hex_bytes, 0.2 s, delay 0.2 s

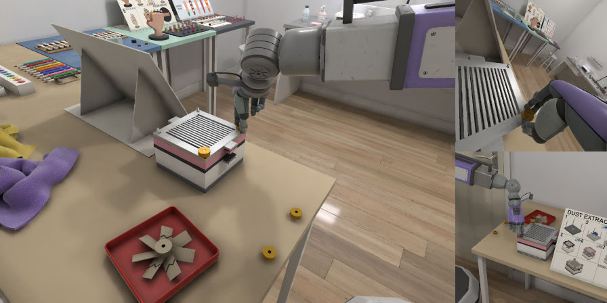R 49 340 592, 0 100 0, -3 0 100, 18, tips 14 30 122, 24 62 123, 6 63 123, -8 31 75, -18 32 67. Base. Camera 1216, 3 58 81, 100 -5 0

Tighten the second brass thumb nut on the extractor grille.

8008008008037FB93BFA68008008008008008008008008008027F97E88057F27E0800800800
